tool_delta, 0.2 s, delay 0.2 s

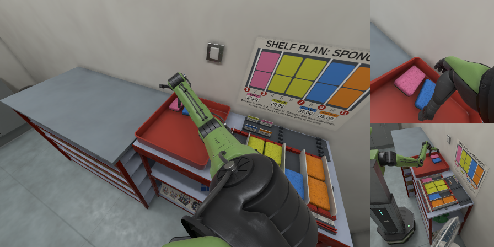R -16 515 710, 4 99 12, 26 -12 96, 96, tips 15 -21 118, 21 115 119, 4 116 120, -13 116 116. Base. Head -49 46. Camera 618, 0 72 70, 100 0 0

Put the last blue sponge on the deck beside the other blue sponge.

R485509508504496502500t500502501i500500500m500499500r500498501 E500500
